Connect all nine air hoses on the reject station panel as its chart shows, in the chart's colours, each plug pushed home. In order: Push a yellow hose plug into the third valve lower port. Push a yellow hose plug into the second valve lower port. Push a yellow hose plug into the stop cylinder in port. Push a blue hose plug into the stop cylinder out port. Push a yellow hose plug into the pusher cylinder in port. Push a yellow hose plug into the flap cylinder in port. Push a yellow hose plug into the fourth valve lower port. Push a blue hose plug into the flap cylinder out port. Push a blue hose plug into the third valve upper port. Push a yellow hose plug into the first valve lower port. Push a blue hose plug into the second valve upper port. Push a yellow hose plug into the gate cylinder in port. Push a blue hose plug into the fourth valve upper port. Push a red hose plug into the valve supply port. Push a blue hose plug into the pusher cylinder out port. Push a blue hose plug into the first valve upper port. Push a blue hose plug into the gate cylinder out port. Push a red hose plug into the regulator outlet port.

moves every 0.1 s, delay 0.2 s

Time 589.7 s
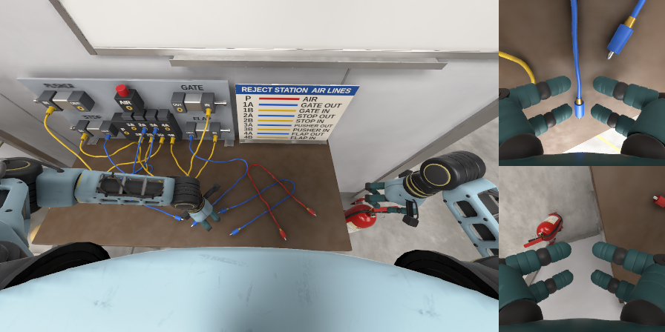C562 R599638290500600500405500531019t519482609i519518609m481518609r481482609e615587215 L462665289500600501572501431020t519518609i519482609m481481609r481518609e394578278 E501562

L482490481499499500500
L484496483
L490500488
hold
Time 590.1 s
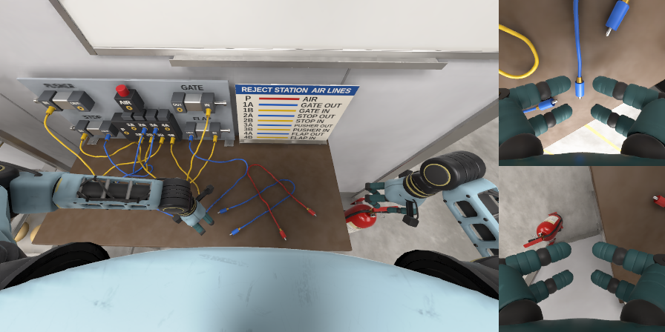C562 R599638290500600500405500531019t519482609i519518609m481518609r481482609e615587215 L457661283500600500573500431020t519518609i519482609m481481609r481518609e388575274 E501562

hold
hold
L499500499
L500501500
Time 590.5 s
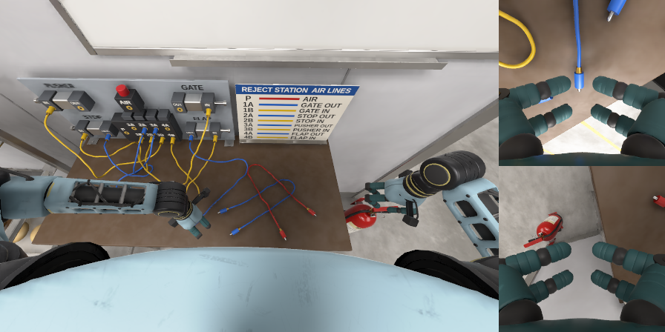C562 R599638290500600500405500531019t519482609i519518609m481518609r481482609e615587215 L456662283500600500573500431020t519518609i519482609m481481609r481518609e387575272 E501562

L503505505
L507512511501499500500
L508521513501498500500e514510513
L507527511
L504527507
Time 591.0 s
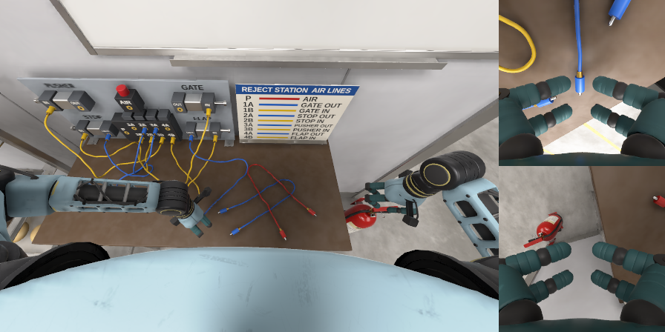C562 R599638290500600500405500531019t519482609i519518609m481518609r481482609e615587215 L457664285500600500573500432020t519518609i519482609m481482609r481518609e390577275 E501562

L502523503
L500515500
hold
Lt500496501i500504501m500504501r500496501
